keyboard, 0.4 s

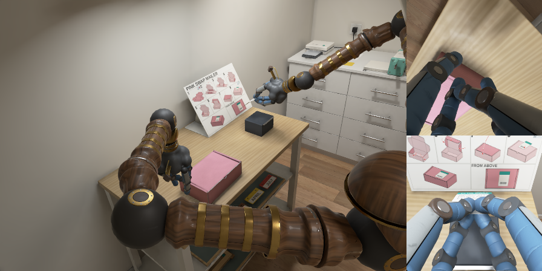R 219 687 1394, -65 50 57, 73 61 30, 2, tips 0 -9 180, 12 1 179, -1 12 179, -12 1 179. L -157 727 807, 3 100 6, -75 7 -66, 0, tips 0 -27 161, 32 -5 189, -1 -35 190, -32 -3 189. Base. Camera 1683, -5 54 84, 100 10 0

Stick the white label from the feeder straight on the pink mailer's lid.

R> a1 r2 w1 x2 L> a8 r7 w15 k3 e15 j2
